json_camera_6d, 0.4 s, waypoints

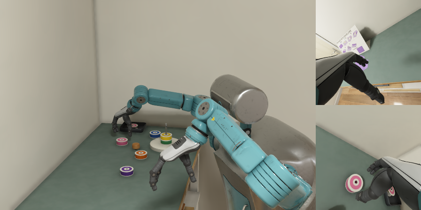R -165 126 2065, 1 95 30, -79 -18 58, 74, tips 15 3 124, 21 91 125, 4 91 126. L 45 216 1240, 1 96 29, 96 -9 27, 96, tips 15 12 123, 21 -106 124, 4 -106 125. Base. Camera 773, -1 -96 -29
{"right": {"position": [-0.165, 0.126, 2.065], "rotation": [-0.612, 0.244, -0.753, -0.791, -0.179, 0.585], "gripper": 0.074, "thumb": [0.015, 0.003, 0.124], "index": [0.021, 0.091, 0.125], "middle": [0.004, 0.091, 0.126]}, "left": {"position": [0.045, 0.216, 1.240], "rotation": [-0.282, -0.276, 0.919, 0.959, -0.092, 0.267], "gripper": 0.096, "thumb": [0.015, 0.012, 0.123], "index": [0.021, -0.106, 0.124], "middle": [0.004, -0.106, 0.125]}, "base": [0.000, 0.000, 0.000]}

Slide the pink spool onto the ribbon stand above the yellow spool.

{"right": {"position": [-0.168, 0.135, 2.050], "rotation": [-0.617, 0.237, -0.750, -0.787, -0.172, 0.593], "gripper": 0.074, "thumb": [0.015, 0.003, 0.124], "index": [0.021, 0.092, 0.125], "middle": [0.004, 0.091, 0.126]}, "left": {"position": [0.045, 0.216, 1.240], "rotation": [-0.282, -0.277, 0.919, 0.959, -0.092, 0.267], "gripper": 0.096, "thumb": [0.015, 0.012, 0.123], "index": [0.021, -0.106, 0.124], "middle": [0.004, -0.106, 0.125]}, "base": [0.000, 0.000, 0.000]}
